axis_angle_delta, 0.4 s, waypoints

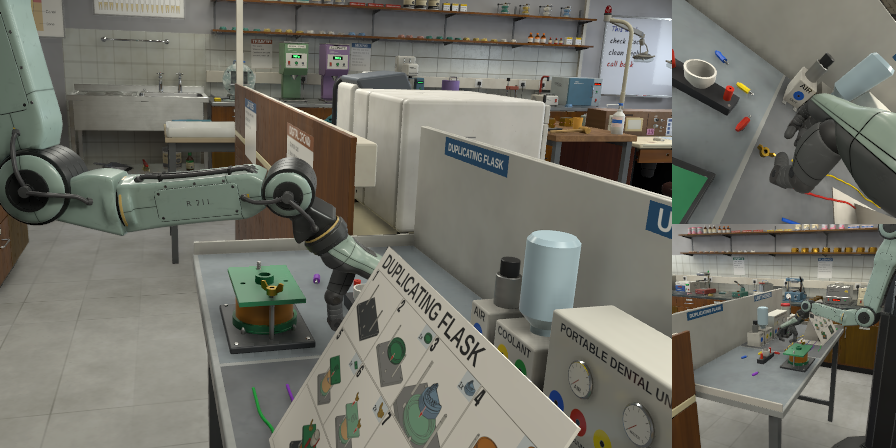R 265 -504 54, 0 0 -100, 45 -90 0, 15, tips 22 32 129, 23 81 131, 8 52 90, -14 48 80. Base. Camera -638 -717 465, 93 28 -25, 29 -96 3

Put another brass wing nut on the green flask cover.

position: 0.9 0.5 -4.8; gripper: 1.3; thumb: 0.0 0.2 0.0; index: 0.0 -0.1 0.0; middle: 0.0 0.0 0.0; ring: 0.0 0.0 0.0
base: 0.0 0.0 0.0
